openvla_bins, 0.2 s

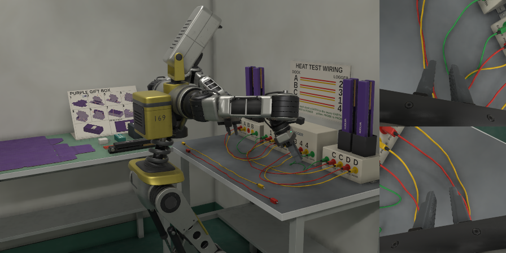R 422 124 1576, 49 87 2, -37 22 -90, 23. L 212 29 2000, 25 73 64, 95 -6 -31, 23. Base. Camera 1401, -3 -97 -23

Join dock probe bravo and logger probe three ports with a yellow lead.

106 131 127 129 154 133 53 96 126 149 128 102 126 53 128 128 128
